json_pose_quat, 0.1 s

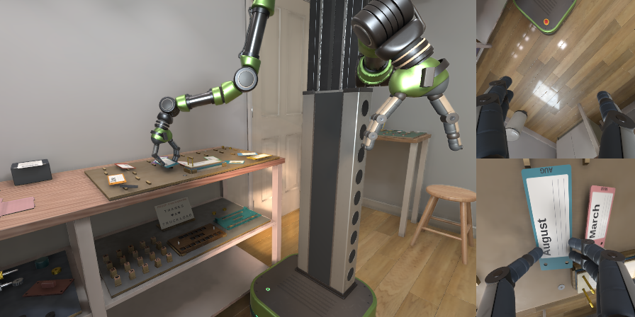R 432 -474 56, -19 0 -98, -98 2 19, 39, tips 0 -28 145, 12 28 147, -12 28 147. L 321 391 214, 0 0 -100, -58 82 0, 126, tips 0 75 145, 12 -74 147, -12 -74 147. Base. Camera 872 527 295, -63 -74 -22, -76 65 -3
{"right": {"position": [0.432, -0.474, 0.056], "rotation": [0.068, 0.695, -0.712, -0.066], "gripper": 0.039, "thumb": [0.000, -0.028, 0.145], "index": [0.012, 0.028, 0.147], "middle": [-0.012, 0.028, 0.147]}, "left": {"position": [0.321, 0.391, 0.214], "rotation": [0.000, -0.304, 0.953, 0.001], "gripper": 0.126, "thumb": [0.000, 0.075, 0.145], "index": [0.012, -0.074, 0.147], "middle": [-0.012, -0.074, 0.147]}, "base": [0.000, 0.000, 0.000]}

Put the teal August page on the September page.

{"right": {"position": [0.432, -0.474, 0.076], "gripper": 0.024, "thumb": [0.000, -0.017, 0.142], "index": [0.012, 0.018, 0.145], "middle": [-0.012, 0.017, 0.144]}}
